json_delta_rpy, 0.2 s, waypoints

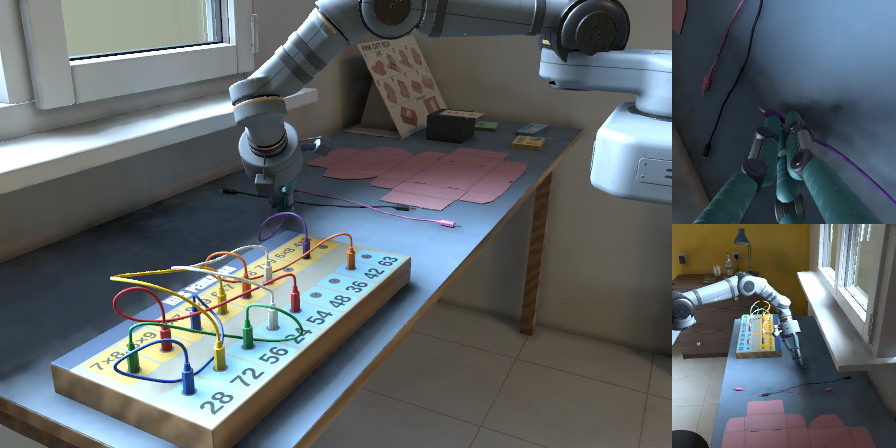R 697 64 34, 24 -58 -77, -95 3 -32, 7. Camera 58 1030 430, 45 -82 -35, -88 -48 0

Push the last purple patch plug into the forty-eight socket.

{"arm": {"position": {"x": -66.1, "y": 78.0, "z": 91.4}, "rotation": {"roll": 20.9, "pitch": -16.5, "yaw": -29.7}, "grip": 0.00}}
